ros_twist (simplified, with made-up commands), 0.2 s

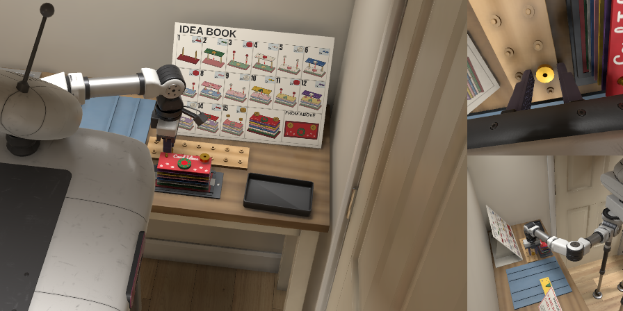R 730 -168 29, 0 0 -100, -100 1 0, 34. Base. Camera -738 -356 1434, 72 1 -69, 8 -99 7

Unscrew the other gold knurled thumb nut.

twist: {linear: {x: -0.009, y: -0.011, z: 0.088}, angular: {x: 0.00, y: 0.00, z: -0.26}}
gripper: {position: 0.034}
cmd_vel: {linear: {x: 0.000, y: 0.000}, angular: {z: 0.00}}
